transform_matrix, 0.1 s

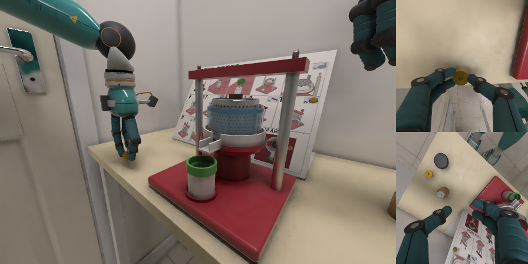R 436 -34 214, -5 1 -100, -54 84 4, 37, tips 0 -28 145, 12 27 146, -12 27 147. L 357 382 34, -1 0 -100, -24 -97 0, 20, tips 0 18 144, 12 -19 146, -12 -19 146. Base. Head 34 15. Camera 170 53 174, 80 55 -26, 56 -83 0
right matrix: -0.837 -0.544 -0.054 0.436 -0.545 0.838 0.007 -0.034 0.041 0.036 -0.999 0.214; gripper: 0.037; thumb: 0.000 -0.028 0.145; index: 0.012 0.027 0.146; middle: -0.012 0.027 0.147
left matrix: 0.970 -0.242 -0.007 0.357 -0.242 -0.970 0.001 0.382 -0.007 0.001 -1.000 0.034; gripper: 0.020; thumb: 0.000 0.018 0.144; index: 0.012 -0.019 0.146; middle: -0.012 -0.019 0.146
base: 0.000 0.000 0.000
head: 0.600 0.262

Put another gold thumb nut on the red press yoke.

right matrix: -0.920 -0.389 -0.047 0.437 -0.390 0.921 0.009 -0.071 0.040 0.026 -0.999 0.180; thumb: 0.000 -0.027 0.145; index: 0.012 0.026 0.146
left matrix: 0.999 -0.040 -0.011 0.362 -0.040 -0.999 0.003 0.374 -0.011 -0.003 -1.000 0.062; gripper: 0.005; thumb: 0.000 -0.004 0.134; index: 0.012 0.001 0.138; middle: -0.012 -0.001 0.139
head: 0.597 0.261
